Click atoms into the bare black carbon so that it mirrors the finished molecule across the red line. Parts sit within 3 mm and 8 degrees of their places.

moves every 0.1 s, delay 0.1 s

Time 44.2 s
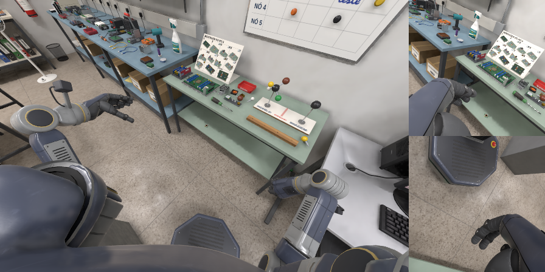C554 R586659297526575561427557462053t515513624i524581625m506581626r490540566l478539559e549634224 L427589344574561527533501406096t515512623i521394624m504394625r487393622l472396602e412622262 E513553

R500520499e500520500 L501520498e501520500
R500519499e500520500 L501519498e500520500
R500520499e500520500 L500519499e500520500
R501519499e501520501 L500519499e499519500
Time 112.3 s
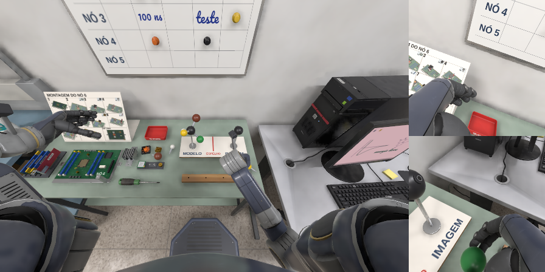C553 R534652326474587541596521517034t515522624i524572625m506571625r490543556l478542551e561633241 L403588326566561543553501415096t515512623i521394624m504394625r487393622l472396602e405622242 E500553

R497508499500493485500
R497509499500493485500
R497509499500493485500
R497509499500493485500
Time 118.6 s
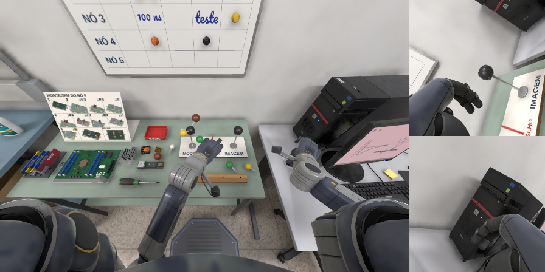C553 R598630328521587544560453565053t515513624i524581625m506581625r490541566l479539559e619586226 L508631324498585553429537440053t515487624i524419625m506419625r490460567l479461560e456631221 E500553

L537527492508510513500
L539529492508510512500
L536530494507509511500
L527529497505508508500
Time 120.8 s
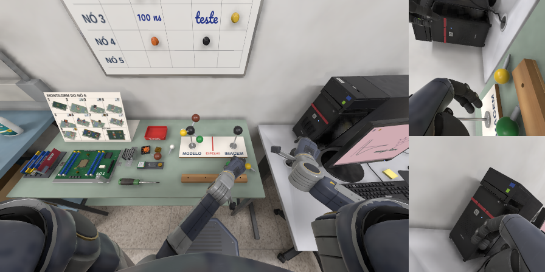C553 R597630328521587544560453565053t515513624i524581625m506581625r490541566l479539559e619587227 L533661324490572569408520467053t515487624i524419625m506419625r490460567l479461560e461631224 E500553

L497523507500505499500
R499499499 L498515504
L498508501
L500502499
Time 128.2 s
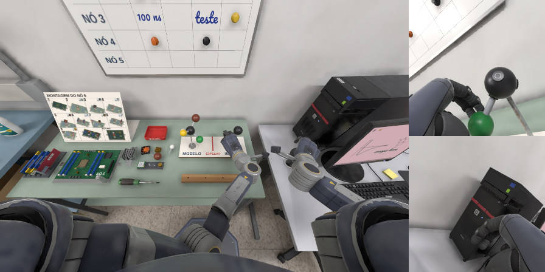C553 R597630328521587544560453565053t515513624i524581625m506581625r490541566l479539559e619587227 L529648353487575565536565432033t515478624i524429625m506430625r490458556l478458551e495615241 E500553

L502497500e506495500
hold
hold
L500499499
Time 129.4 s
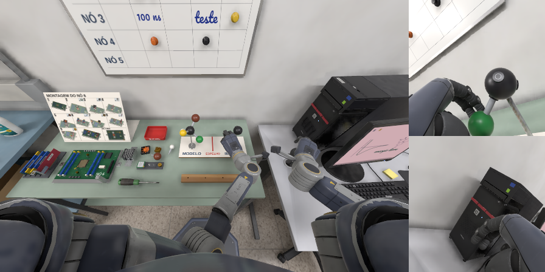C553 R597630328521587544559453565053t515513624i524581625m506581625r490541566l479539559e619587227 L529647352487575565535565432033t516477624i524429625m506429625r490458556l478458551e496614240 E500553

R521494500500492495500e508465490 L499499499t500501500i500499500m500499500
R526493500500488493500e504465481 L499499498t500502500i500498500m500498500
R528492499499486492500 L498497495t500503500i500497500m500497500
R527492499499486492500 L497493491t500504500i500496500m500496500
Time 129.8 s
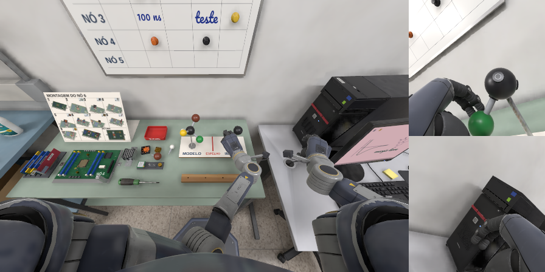C553 R608627329522586547545449573053t515513624i524581625m506581625r490541566l479539559e622573223 L529647352487575565535564432038t516479624i525426626m506427626r490458556l478458551e497614240 E500553

R526491500499486492500e497476484 L497488485t500507500i499493500m500492500r500500503l500501504
R526492500499486492500e499471492 L498482482r500501504l500501503
R528492499500487492500e499471497 L504473489r500502507l501502506
R526493499499489494500e499477499 L509465498499500500500l500501503e514486496
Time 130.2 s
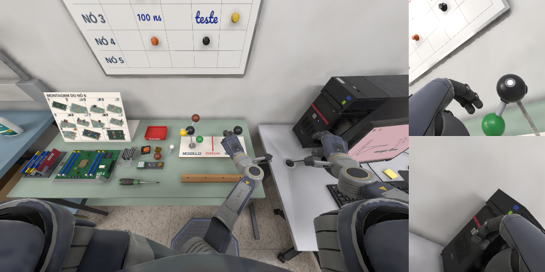C553 R620624330523584550522446581053t515513624i524581625m506581625r490541566l479539559e622559216 L529640347487575565535564432051t515486624i524420626m506419626r490459559l478459554e496614234 E500553

R516495500499494497500e499489499 L511465503493502500500r499500504l500500503
Re500499500 L510469505488504501500r500500502l500500502
R499499499 L509474504485504501500r500500502
L510476503484504501500e524465508
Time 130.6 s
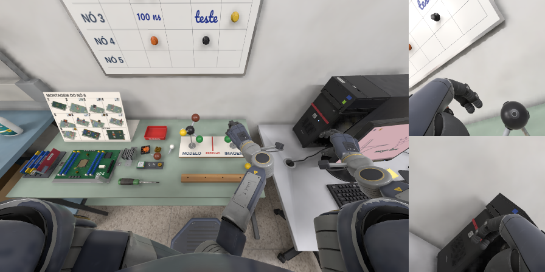C553 R626623330522583551513446583053t515513624i524581625m506581625r490541566l479539559e621553216 L534627348488583555532555423053t515487624i524419626m506419626r490460564l478460558e504606232 E500553

L511481500483504502500r500500501l501500501e519471513
L514483498483504503500e515474517
L519486495484504504500e508485524
L521491490484504504500e500499531
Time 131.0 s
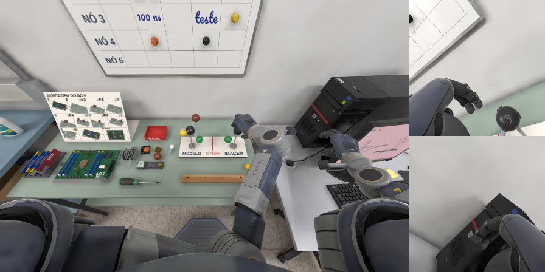C553 R626623330522583551513446583053t515513624i524581625m506581625r490541566l479539559e621553216 L540619347488594532526534410053t515487624i524419626m506418626r490460566l479460559e513592237 E500553

L521505482485503502500e498503525
L520518476487502499500e498503511
L513525477494502492500e496510491
L504528481499502485500e490520477
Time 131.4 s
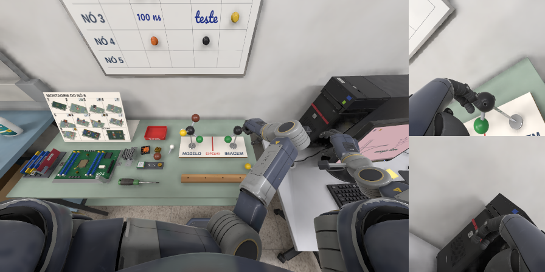C553 R626623329522583551513446583053t515513624i524581625m506581625r490541566l479539559e621553216 L550623339489598513522515404053t515487624i524419626m506418626r490460566l479460559e512592246 E500553

L498526485501502483500
L495521490502503482500
L494518492502504482500
L494517493501504483500
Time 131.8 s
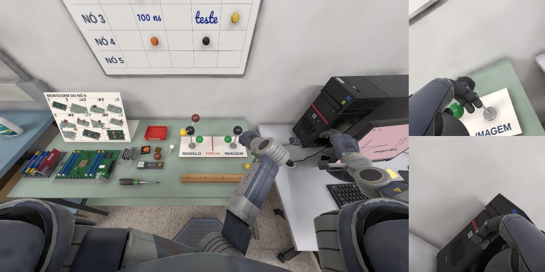C553 R626623330522583551513446583053t515513624i524581625m506581625r490541566l479539559e621553216 L551635333515598515521511403053t515487624i524419626m506418626r490460566l479460559e507602236 E500553

L494516493500504483500
L494516494499505483500
L495516494499505483500
L495516494499505483500
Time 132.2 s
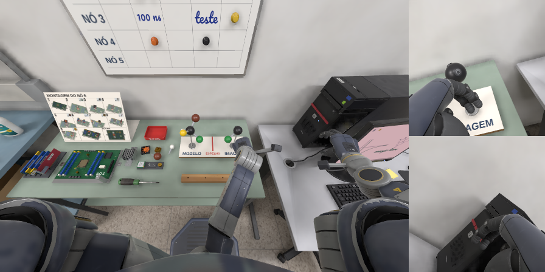C553 R626623330522583551513446583053t515513624i524581625m506581625r490541566l479539559e621554216 L550642331541590512516506402053t515487624i524419626m506418626r490460566l479460559e499610229 E500553

L495517494498506483500e474522499
L496518494497506483500
L497520495497506485500
L499523495497505487500
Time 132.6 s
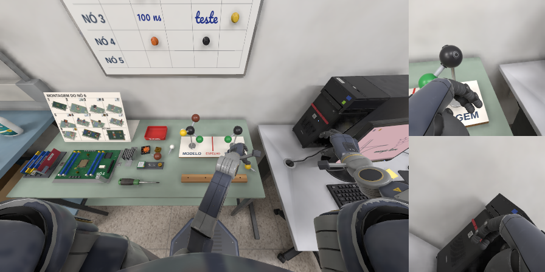C553 R626623330522583551513446583053t515513624i524581625m506581625r490541566l479539559e621554216 L549649328563577506509500400053t515487624i524419626m506418626r490460566l479460559e488620228 E500553

L502523496498503492500
L505519498
L504511499
hold
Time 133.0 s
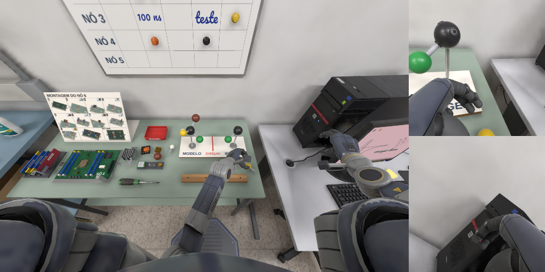C553 R626623330522583551513446583053t515513624i524581625m506581625r490541566l479539559e621554216 L551659327570571501504497400053t515487624i524419626m506418626r490460566l479460559e481624229 E500553

hold
hold
hold
L504512499t500497500i500503499m500504499
L509524499500499499500t500495500i500502500m500503499
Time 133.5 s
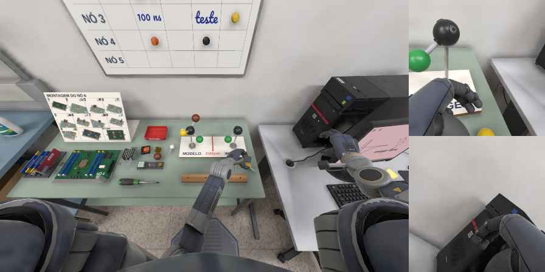C553 R626623330522583551513446583053t515513624i524581625m506581625r490541566l479539559e621554216 L551659327570571501505498400053t516487624i524419626m506419626r490460566l479460559e481624230 E500553

L509526499t499498500i500502500m500503500
L507523499500499500500t500496500i500502500m500502500e503499506
L505517499t500501500i500501500m500501500
L502510499t500501500
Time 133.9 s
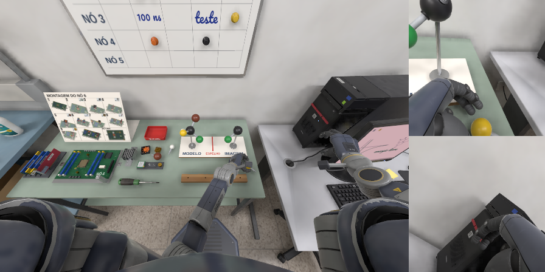C553 R626623330522583551513446583053t515513624i524581625m506581625r490541566l479539559e621554216 L555671327570571502506497400045t515483624i524422625m506423625r490460566l479460559e482624232 E500553

L500504499
hold
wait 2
L500501499t500492500i500508500m500508500
Lt500488500i500512500m500512500
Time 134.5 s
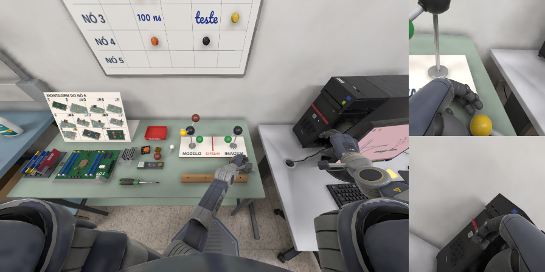C553 R626623330522583551513446583053t515513624i524581625m506581625r490541566l479539559e621554216 L556673327570571502506497400046t515484624i524422625m506423625r490460566l479460559e483624232 E500553

L500501500t500489500i500512500m500512500
Lt500491500i500506500m500505500
Lt500498499i500501499m500501499
Lt500492498i499503499m500503499r500500499l500500499
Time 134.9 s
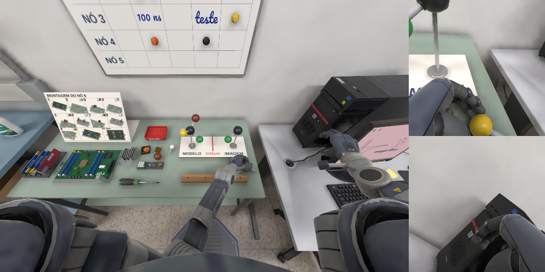C553 R626623330522583551513446583053t515513624i524581625m506581625r490541566l479539559e621554216 L556673328570571502506497400029t515476625i524433626m506433626r490460566l479460559e483623233 E500553

Lt501487496i499506498m500506497r500500497l500500497
L499499499t501486496
L498496499t501485496i499508498m500508497r500500497
L497493499r500500497l501499498
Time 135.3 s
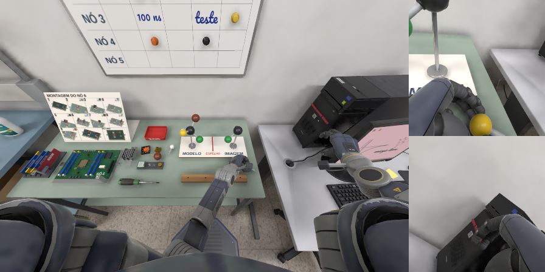C553 R626623330522583551513446583053t515513624i524581625m506581625r490541566l479539559e621554216 L556673327570571502506497400027t516475624i524433625m506432625r490460563l479460557e483623233 E500553

L496487499l501499498
L494482499r500500497l500499498
L494477499
L493476499r500499497l500500498
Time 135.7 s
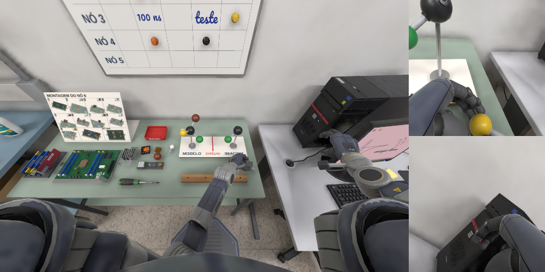C553 R626623330522583551513446583053t515513624i524581625m506581625r490541566l479539559e621554216 L555668327570571502506497400027t516475624i524433625m506432625r490460560l479459554e483623231 E500553

L496484498
Ll500499498
Lt500486497r499499498
hold
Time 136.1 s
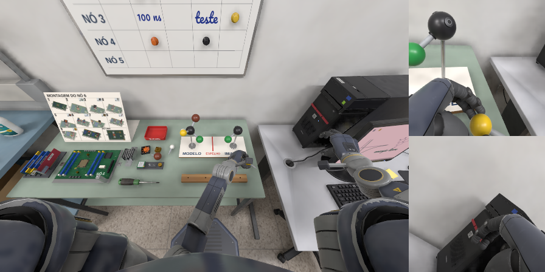C553 R626623330522583551513446583053t515513624i524581625m506581625r490541566l479539559e621554216 L553662327570571502506497400027t516475624i524433625m506432625r490459558l479459552e483623229 E500553

L499498500501500500500
L499490500504504502500
L500483501508508505500e493505506
L500482502511510507500
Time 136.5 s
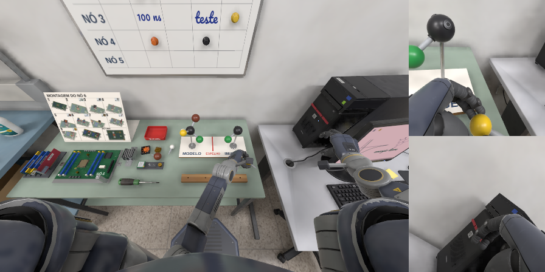C553 R626623330522583551513446583053t515513624i524581625m506581625r490541566l479539559e621554216 L553660327569572502503500400027t515475624i524433625m506433625r490458556l478458551e482623230 E500553

L500485503511511508500
L501487504511512508500
L500488505512512508500
L499489504512512508500e501500508
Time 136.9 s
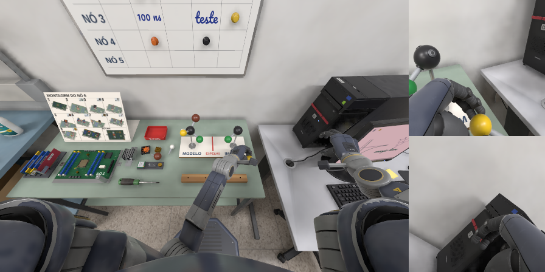C553 R626623330522583551513446583053t515513624i524581625m506581625r490541566l479539559e621554216 L554654329561579504486515402027t515475624i524433625m506433625r490458556l478458551e480625234 E500553

L499490504512512508500e507497504
L499491504512512508500e508496505
L499491504511512508500t502485496m500507498r500499499l500500499e506497506
L499491504511513508500e508496505
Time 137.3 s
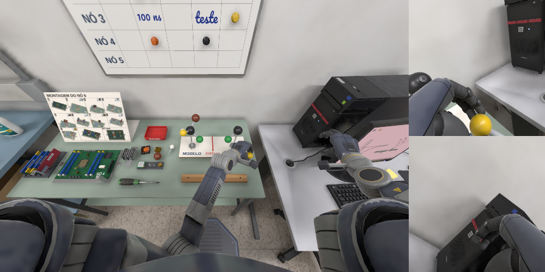C553 R626623330522583551513446583053t515513624i524581625m506581625r490541566l479539559e621554216 L553650332551586508465529411027t515475624i524433625m506433625r490458556l478458551e481625236 E500553

L498492504512513508500e511494504
L498492503512512508500e512493503
L499492503511512508500e512492503
L498493503511512509500e513492504
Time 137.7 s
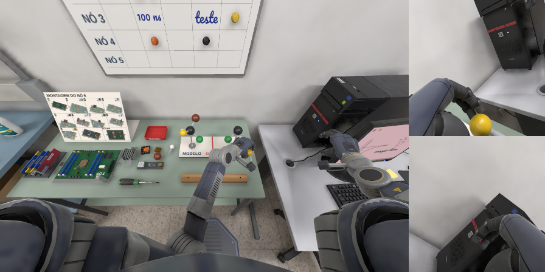C553 R626623330522583551513446583053t515513624i524581625m506581625r490541566l479539559e621554216 L553646334542590515445538426027t515475624i524433625m507432625r490457555l478458551e485623238 E500553

L499492503511512509500e512492505
L498493504511513508500e509493506
L498493503511513508500e510492506
L498493503511512508500e513490504
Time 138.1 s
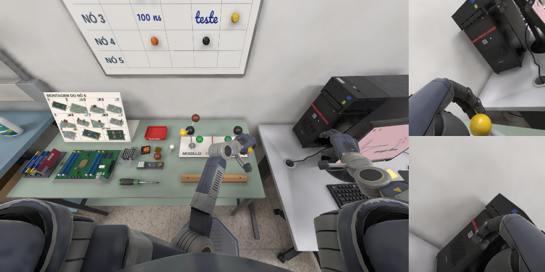C553 R626623330522583551513446583053t515513624i524581625m506581625r490541566l479539559e621554216 L552644336533592523427540445027t515475624i524433625m507433625r490457555l478458551e490619240 E500553

L498493503511512509500e511492505
L499493502511513509500e510492506
L499493502511513508500e508492507
L498493502511513508500e509491506
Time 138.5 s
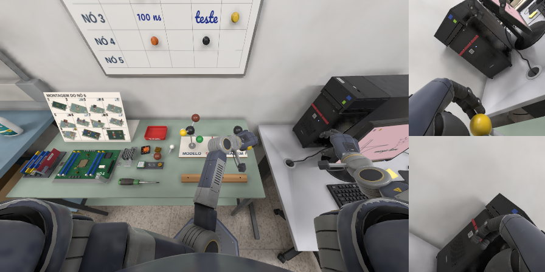C553 R626623330522583551513446583053t515513624i524581625m506581625r490541566l479539559e621553216 L551640338526591533413537467027t515475624i524433625m507433625r490457555l478458551e495616242 E500553

L498492502511513509500e509491506
L499493502511512509500e510490506
L499492502511512508500e508492506
L498492501510513509500
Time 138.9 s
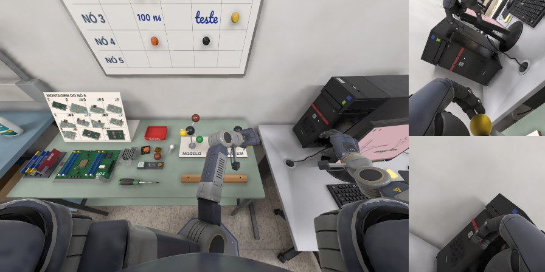C553 R626623330522583551513446583053t515513624i524581625m506581625r490541566l479539559e621554216 L551638340521587543404528491027t515475624i524433625m507433625r490457555l478458551e498612245 E500553

L498492501510513509500e504495508
L498492501511512508500e506492506
L499491501511512508500e504494506
L499491501510513509500e504495507
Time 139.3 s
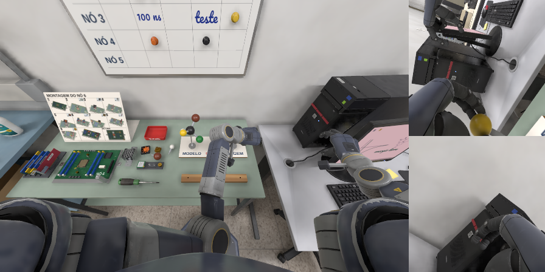C553 R626623330522583551513446583053t515513624i524581625m506581625r490541566l479539559e621553216 L551634341519582553402514513027t515475624i524433625m507433625r490457555l478458551e500609248 E500553

L499492500510513509500e507491505
L499490500510512509500e506492504
L499490499510512509500e503496505
L499490499510513509500e505493503
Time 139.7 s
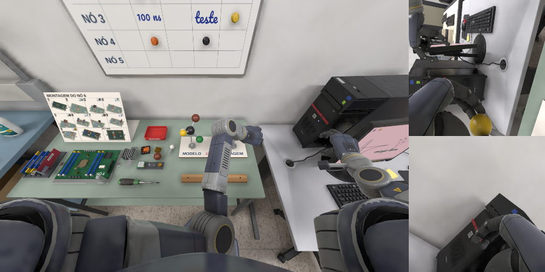C553 R626623330522583551513446583053t515513624i524581625m506581625r490541566l479539559e621554216 L551631342520577561405499531027t515475624i524433625m507433625r490457555l478458551e502607250 E500553

L500488498510513509500e506491502
L500487498510513509500e504494503
L499488500510512508500e505493504
L496495504507508506500e506491503
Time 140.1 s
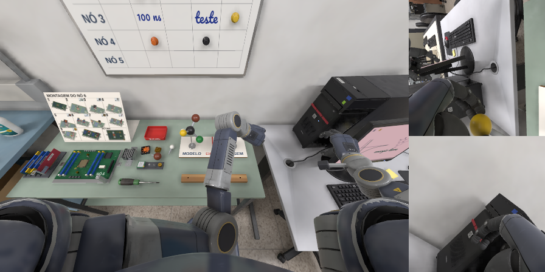C553 R626623330522583551513446583053t515513624i524581625m506581625r490541566l479539559e621554216 L551625342523568569416477549027t515475624i524433625m507433625r490457555l478458551e504604252 E500553

L494502507503504503500e503494505
L495503505501502501500
hold
hold
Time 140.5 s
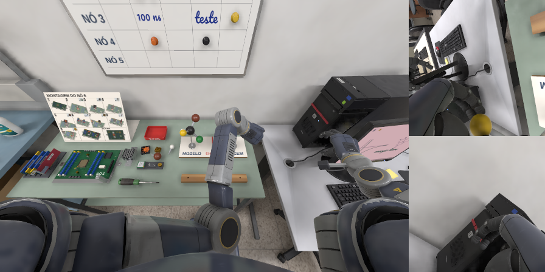C553 R626623330522583551513446583053t515513624i524581625m506581625r490541566l479539559e621553216 L550625345525565572422469555027t515475624i524433625m507433625r490457555l478458551e505602253 E500553

hold
hold
L498501500501501500500
L497502502e501498501
